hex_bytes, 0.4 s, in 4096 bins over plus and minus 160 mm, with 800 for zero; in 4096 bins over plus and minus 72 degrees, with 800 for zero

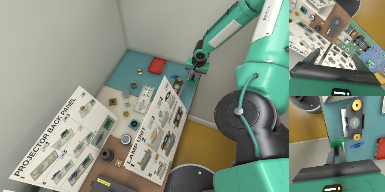R 239 740 547, 1 100 1, -92 1 38, 13. L -257 379 -84, 0 100 0, 8 0 -100, 110. Base. Camera 853, -5 86 50, 100 6 0

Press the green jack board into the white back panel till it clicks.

942AB66B080480139DFEE7F87F3804800800800000800800800
